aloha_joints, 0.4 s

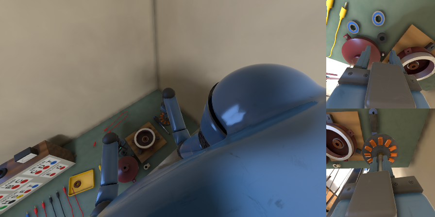R joints 22 5 105 0 -110 -33, 431 -358 194, 0 0 -100, 19 -98 0, 16. L joints -27 9 82 0 -91 47, 445 30 92, 0 1 -100, 34 -94 -1, 56. Torso joints 817. Base. Camera 88 -46 951, 44 -35 -83, -62 -78 0
[-0.473, 0.152, 1.435, -0.007, -1.592, 0.823, 0.60, 0.387, 0.084, 1.841, 0.003, -1.927, -0.577, 0.17, 0.817, 0.000, 0.000, 0.000]

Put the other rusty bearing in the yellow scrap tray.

[-0.688, 0.312, 1.230, -0.003, -1.544, 0.815, 0.60, 0.385, 0.083, 1.856, 0.003, -1.939, -0.575, 0.09, 0.817, 0.000, 0.000, 0.000]
